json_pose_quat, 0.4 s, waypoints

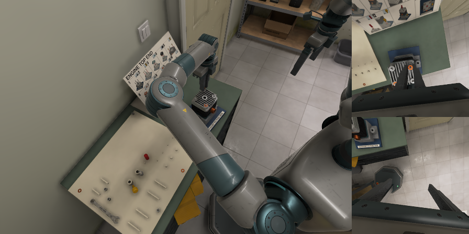R 353 -401 327, 0 0 -100, 0 -100 0, 128. L 622 -61 202, 0 0 -100, 19 -98 0, 17. Base. Camera 168 412 988, 44 -27 -86, -62 -78 -6
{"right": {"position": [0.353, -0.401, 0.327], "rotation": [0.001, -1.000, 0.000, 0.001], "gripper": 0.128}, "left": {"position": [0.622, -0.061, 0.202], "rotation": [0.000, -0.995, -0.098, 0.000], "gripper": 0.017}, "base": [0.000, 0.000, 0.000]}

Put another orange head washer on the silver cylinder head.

{"right": {"position": [0.354, -0.401, 0.327]}, "left": {"position": [0.622, -0.060, 0.192], "gripper": 0.000}}
